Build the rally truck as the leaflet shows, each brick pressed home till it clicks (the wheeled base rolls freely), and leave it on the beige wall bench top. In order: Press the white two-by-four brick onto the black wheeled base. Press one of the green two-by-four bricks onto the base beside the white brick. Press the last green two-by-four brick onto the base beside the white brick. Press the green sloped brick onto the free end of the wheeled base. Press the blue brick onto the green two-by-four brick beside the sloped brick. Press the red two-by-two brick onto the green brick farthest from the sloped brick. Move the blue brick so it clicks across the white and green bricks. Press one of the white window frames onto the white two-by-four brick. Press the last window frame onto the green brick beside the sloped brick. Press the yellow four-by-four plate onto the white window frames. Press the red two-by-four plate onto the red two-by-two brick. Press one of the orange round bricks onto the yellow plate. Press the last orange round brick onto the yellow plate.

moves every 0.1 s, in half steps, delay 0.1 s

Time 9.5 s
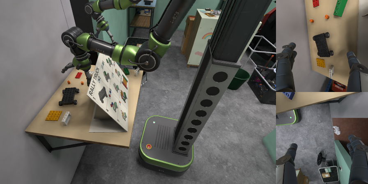C543 R439623527500600500403500524126t500425646i512574647m488574647e500537508 L422623410454588511585548479126t500575645i512426647m488426647e517573387

R506496499 L502498500
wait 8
R506500499500498500500t500501500i500499500m500499500 L500500496
R512514499502484502500t500509500i500491500m500491500 L496512485498496496500
R522532499502466502500t500512500i500488500m500488500 L489526471499492492500
R538554499504444502500t500511500i500489500m500489500 L481544453497488488500
R551568498504426502500t500510499i500490499m500490499 L473556436496484481500
R578574491504412500500t500511500i500489500m500489500 L468564414497480473500
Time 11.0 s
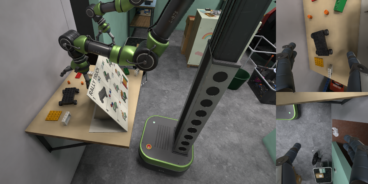C543 R441628527499600501400499507109t500436646i512562647m488562647e503542506 L420627406457590509588544482126t500575645i512426647m488426647e513572387

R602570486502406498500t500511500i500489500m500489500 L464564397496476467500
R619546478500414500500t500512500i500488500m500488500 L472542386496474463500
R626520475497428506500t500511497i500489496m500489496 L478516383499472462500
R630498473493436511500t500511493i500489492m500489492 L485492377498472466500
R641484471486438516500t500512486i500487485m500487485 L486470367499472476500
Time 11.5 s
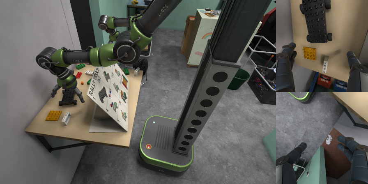C543 R462641524497600500416498446075t500453645i512545646m488545646e532568496 L413639385479598501598521498126t500575645i512426647m488426647e492560381

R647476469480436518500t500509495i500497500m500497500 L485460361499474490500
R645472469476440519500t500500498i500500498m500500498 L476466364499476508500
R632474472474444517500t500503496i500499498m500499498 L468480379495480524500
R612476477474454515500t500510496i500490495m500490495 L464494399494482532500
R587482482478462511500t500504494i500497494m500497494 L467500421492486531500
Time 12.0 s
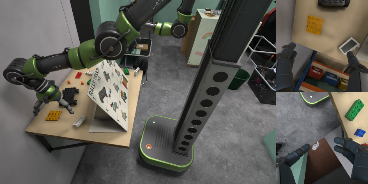C543 R494637516488597480453477415053t500465635i512535636m488535636e578579486 L407633353481598497597519518126t500575645i512426647m488426647e483550366

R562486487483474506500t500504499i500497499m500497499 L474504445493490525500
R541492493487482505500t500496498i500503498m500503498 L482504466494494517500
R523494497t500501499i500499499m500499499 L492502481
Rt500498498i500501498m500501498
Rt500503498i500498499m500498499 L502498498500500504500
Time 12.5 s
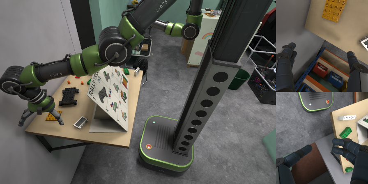C543 R505634514488594468469466412046t500469631i512531633m488531633e586578482 L402634343468594492592533522126t500575645i512426647m488426647e485552364

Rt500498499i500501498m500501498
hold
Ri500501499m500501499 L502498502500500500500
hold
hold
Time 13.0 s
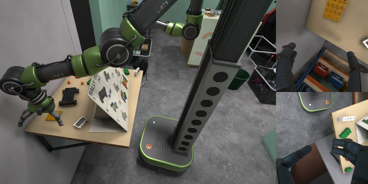C543 R505634514488594468469465412048t500467629i512532631m488532631e586578482 L402634343466594492591535522126t500575645i512426647m488426647e485552364

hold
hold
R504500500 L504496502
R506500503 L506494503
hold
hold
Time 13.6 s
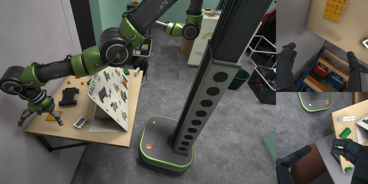C543 R506634514488594468468465412048t500467629i512532631m488532631e586578482 L402634343467594492591534522126t500575645i512426647m488426647e486553364

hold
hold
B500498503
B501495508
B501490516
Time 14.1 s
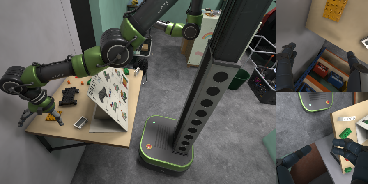C543 R505634514488594468469466411048t500467629i512532631m488532631e586578483 L403634342467594492591534523126t500575645i512426647m488426647e487553364

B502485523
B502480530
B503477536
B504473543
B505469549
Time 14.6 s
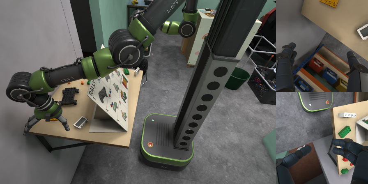C543 R496634515492594466481465408048t500467629i512532631m488532631e580578494 L416634332468594488587534534126t500575645i512426647m488426647e496553364

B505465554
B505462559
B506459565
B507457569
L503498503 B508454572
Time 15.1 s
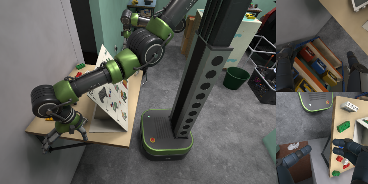C543 R479634514500594465502465406048t500467629i512532631m488532631e565578513 L444634318472594480577534554126t500575645i512426647m488426647e514553367

B509452576
B509450579
B509449581
B509448582
B509448583
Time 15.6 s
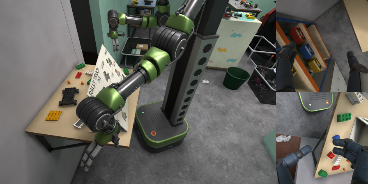C543 R457634507511594467530465411048t500467629i512532631m488532631e540578533 L482634310479594473557534574126t500575645i512426647m488426647e535553378

B509448583
B509448583
B509448582
B509449580
B509450578
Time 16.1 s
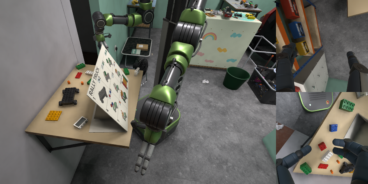C543 R438634494520594472557465425048t500467629i512532631m488532631e509578543 L524634314488594468531534588126t500575645i512426647m488426647e553553395

B508452575
B507455572
R503498501 B507458568
B506460563
B506463558
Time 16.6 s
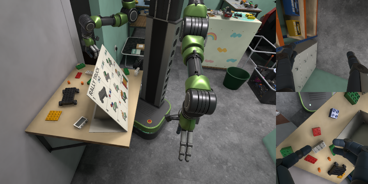C543 R427634479527594478573465441048t500467629i512532631m488532631e486578545 L554634326497594466509535593126t500575645i512426647m488426647e561553410

B505466553
B504470548
B503474542
B503478535
B503482528
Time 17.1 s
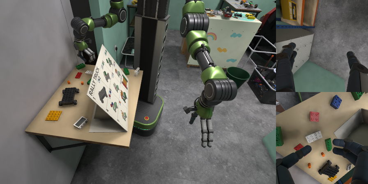C543 R420634466531594484583465457048t500467629i512532631m488532631e463578541 L575634340504594466490535593126t500575645i512426647m488426647e567553426

B502486521
B501491514
B500496507
hold
hold
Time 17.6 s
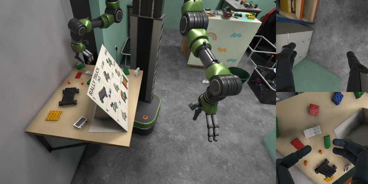C543 R419634463531594485585465461048t500467629i512532631m488532631e459578540 L580634344505594466486535593126t500575645i512426647m488426647e567553430

hold
hold
hold
hold
E490499
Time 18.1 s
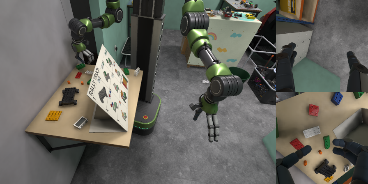C543 R420634463531594485585465461048t500467629i512532631m488532631e459578540 L580634344505594466486534593126t500575645i512426647m488426647e567553430

E465496
E431491
E401487
E384485
E385485
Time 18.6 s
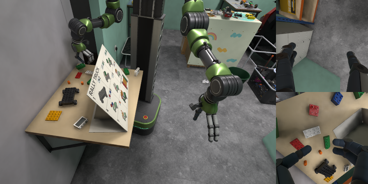C543 R420634463531594485585465461048t500467629i512532631m488532631e459578540 L580634344505594466486534593126t500575645i512426647m488426647e567553430

E405488
E440492
hold
hold
hold
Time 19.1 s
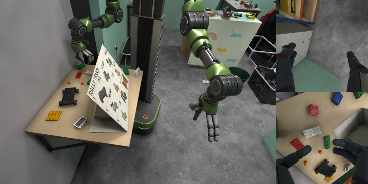C543 R420634463531594485585465461048t500467629i512532631m488532631e459578540 L580634344505594466486534593126t500575645i512426647m488426647e567553430

hold
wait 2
R501512507503496510500
R504528512509490521500
R507548518514484533500
R508558519516480539500
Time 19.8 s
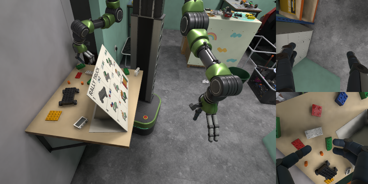C543 R420638464522597491590476464048t500467629i512532631m488532631e458578542 L580634344505594466486534593126t500575645i512426647m488426647e567553430

R507558518511482530500
R506552513505488516500
R502540509
R501528504
R500516503500498500500
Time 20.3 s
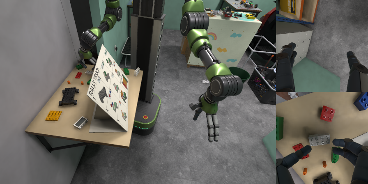C543 R421649467510600497595490470048t500467629i512532631m488532631e458578545 L580634344505594466486534593126t500575645i512426647m488426647e567553430

hold
hold
hold
R498506501501500507500
R500514500503500513500
R500520500504500515500
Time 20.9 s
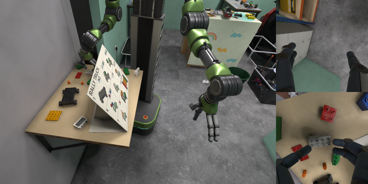C543 R421650467507600498595492471048t500467629i512532631m488532631e457578544 L580634344505594466486534593126t500575645i512426647m488426647e567553430

R500524500503500513500
R498524501502500509500
R500522503
hold
hold
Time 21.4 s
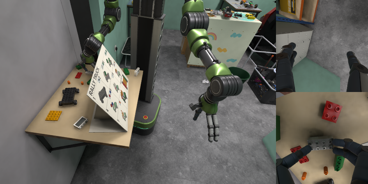C543 R421655466500600500596500471048t500467629i512532631m488532631e456578543 L580634344505594466486534593126t500575645i512426647m488426647e567553430

R500502503
hold
Rt500505500i500495500m500495500
hold
Ri500495500m500495500
Rt500501500i500499500m500499500
Rt500503499i500498499m500498499
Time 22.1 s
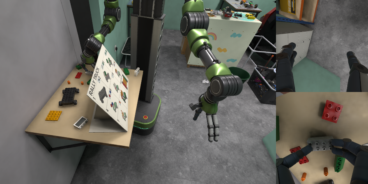C543 R421655466500600500596500471044t500469629i512530631m488530631e456578543 L580634344505594466486534593126t500575645i512426647m488426647e567553430

Rt500504499i500497499m500497499
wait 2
R500498503t500504499
R500492503
R498482504
R494470499t500505498
R482462487499494498500
R469456468497488497500
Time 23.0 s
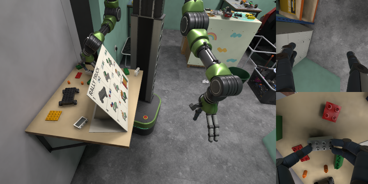C543 R420652466500600500596500471044t500469629i512530631m488530631e456578544 L580634344505594466486534593126t500575645i512426647m488426647e567553430

R461456436497482497500
R460460406500476500500
R465464377503474503500
R471468362502472506500
R473472352501470504500
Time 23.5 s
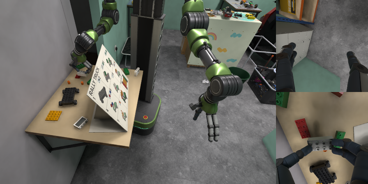C543 R412643445500600500599500488044t500469629i512530631m488530631e452579526 L580634344505594466486534593126t500575645i512426647m488426647e567553430

R474478354501468504500
R474484362500470503500
R472492376498472501500
R474502398497474500500
R477510421497478497500
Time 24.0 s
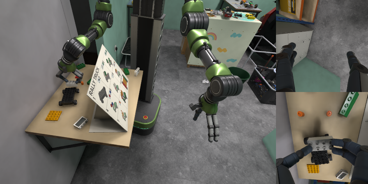C543 R406641415498600501599502511044t500469629i512530631m488530631e446574501 L580634344505594466486534593126t500575645i512426647m488426647e567553430

R485518453
R491522479
hold
R498508501
hold
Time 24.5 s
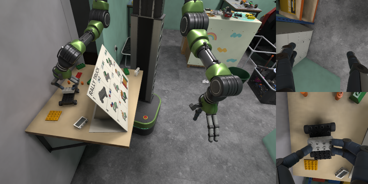C543 R404644409500600500599500516044t500469629i512530631m488530631e444572494 L580634344505594466486534593126t500575645i512426647m488426647e567553430

R500500503
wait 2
R497502503
R497504503502498499500
R497506503
R500506503
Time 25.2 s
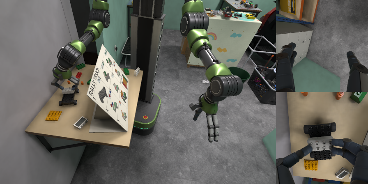C543 R404645409500600500599500517044t500469629i512530631m488530631e443571494 L580634344505594466486534593126t500575645i512426647m488426647e567553430

R500506503
R500506503
R500510503
R499514506
R501518507
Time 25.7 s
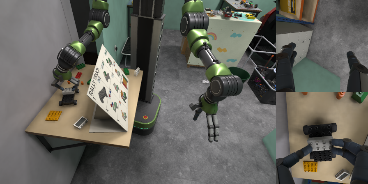C543 R404646409500600500599500517044t500469629i512530631m488530631e443571493 L580634344505594466486534593126t500575645i512426647m488426647e567553430

R502524509502502499500
R503528510
R502532512
R502532512503500497500
hold
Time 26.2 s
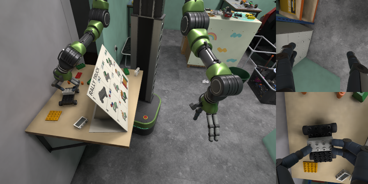C543 R404648409499600500599501517044t500468628i512530630m488530630e443571493 L580634345505594466486534593126t500575645i512426647m488426647e567553430

hold
hold
R502510509t500503500i500498500m500498500
R499498506500500497500t500500501i500499500m500499500
R498496504t500499502i500502500m500502500
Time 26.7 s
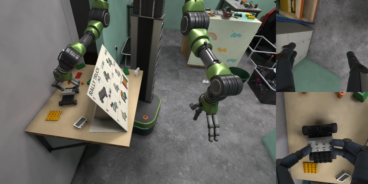C543 R404648409500600501599500517044t500468628i512530630m488530629e443571493 L580634344505594466486534593126t500575645i512426647m488426647e567553430

R500494503t500500501i500501500m500501500
R502484506500498500500
R506470511500496500500
R514450517500490500500t500500499i500501500m500501500
R522434524499484498500t500499500i500501501m500501501
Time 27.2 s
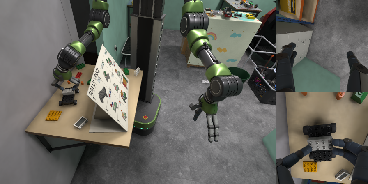C543 R405646409500600501598500518045t500468629i512531630m488531629e444572495 L580634344505594466486534593126t500575645i512426647m488426647e567553430

R535418534499476498500
R544404542499468498500t500499501
R553392550500462497500
R561384556500456497500
R568380558502454499500
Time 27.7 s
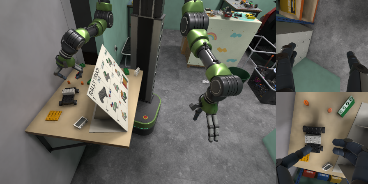C543 R413625417501600500592499539048t500467629i512532631m488532630e449577510 L580634344505594466486534593126t500575645i512426647m488426647e567553430

R572382560500452500500
R576384562500452500500
R580388564500452497500
R588394565502452499500
R596402564500452500500
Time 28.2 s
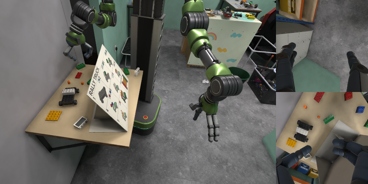C543 R430600430501600500573499568048t500467629i512532631m488532630e452579522 L580634344505594466486534593126t500575645i512426647m488426647e567553430

R607422565498452501500
R616446571498452501500
R620486573498452501500
R619526574498454501500
R605566572498454501500
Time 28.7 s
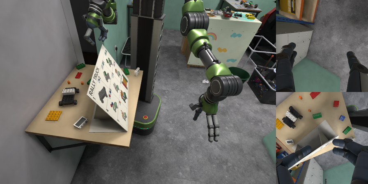C543 R451587443499600499547502588048t500467629i512532631m488532630e453579531 L580634344505594466486534593126t500575645i512426647m488426647e567553430

R592592572497454500500
R575610571499456498500
R565620571500456497500
R556628570502456499500
R551630569502454499500
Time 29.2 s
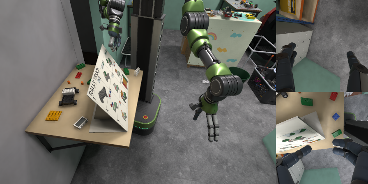C543 R470605458498600497515503599048t500467629i512532631m488532630e443575554 L580634344505594466486534593126t500575645i512426647m488426647e567553430

R545632569503456497500
R540630568503456497500
R535624562503462497500
R528612554502466499500
R522594544502472499500
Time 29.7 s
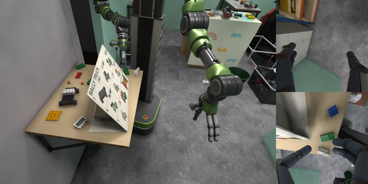C543 R480633472499600499483501599048t500467629i512532631m488532630e432570563 L580634344505594466486534593126t500575645i512426647m488426647e567553430

R515576534502478499500
R509554521
R504538512
R502520506499498498500
hold
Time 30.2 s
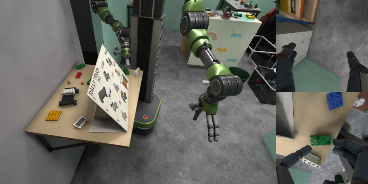C543 R483649478499600500469500595048t500467629i512532631m488532630e429570562 L580634344505594466486534593126t500575645i512426647m488426647e567553430

R500502503
hold
hold
R502508499
R502516499503502500500
R502524499
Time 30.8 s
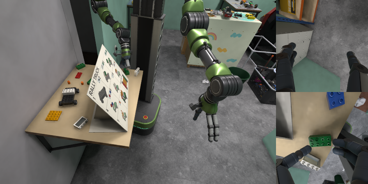C543 R484651478500600499468500595048t500467629i512532631m488532630e429570561 L580634344505594466486534593126t500575645i512426647m488426647e567553430

R501524502
R501522502
R501518502
hold
hold
